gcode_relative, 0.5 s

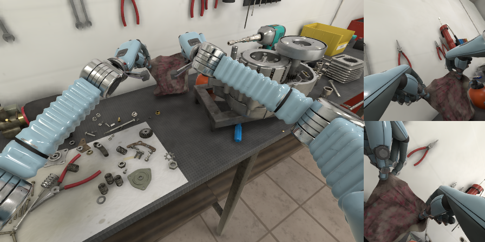R 758 -257 1078, 46 -20 -86, 88 -2 48, 0, tips 19 82 126, 18 95 129, 7 66 80, -10 64 68, -21 61 60. L 746 -113 1081, 35 -47 -81, -83 25 -50, 0, tips 17 -82 125, 17 -97 128, 6 -58 80, -9 -58 63, -21 -61 52. Head -19 41. Camera 126 -27 1357, 71 -24 -66, -32 -95 0

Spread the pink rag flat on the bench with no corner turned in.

T1 G91 G1 X-2.0 Y10.6 Z-1.6
T1 M100 (thumb) 1.5 16.8 -8.2
T1 M100 (index) 4.2 -19.7 -9.6
T1 M100 (middle) 0.3 -1.2 -1.7
T1 M100 (ring) 0.4 0.1 -4.0
T1 M100 (little) -0.1 -0.1 -3.1
